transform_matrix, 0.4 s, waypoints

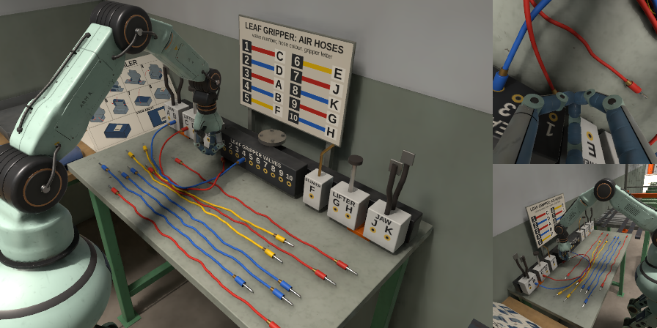R 543 111 60, 1 -1 -100, -12 99 -1, 0, tips 0 -8 143, 5 3 142, -6 3 142. Base. Camera -171 -789 752, 59 60 -54, 71 -70 0
matrix: -0.993 -0.121 0.014 0.543 -0.121 0.993 -0.007 0.111 -0.013 -0.008 -1.000 0.060; gripper: 0.000; thumb: 0.000 -0.008 0.143; index: 0.005 0.003 0.142; middle: -0.006 0.003 0.142
base: 0.000 0.000 0.000

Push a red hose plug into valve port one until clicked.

matrix: -0.993 -0.120 0.015 0.550 -0.120 0.993 -0.007 0.111 -0.014 -0.009 -1.000 0.060; gripper: 0.004; thumb: 0.000 -0.011 0.147; index: 0.008 0.005 0.147; middle: -0.009 0.005 0.147
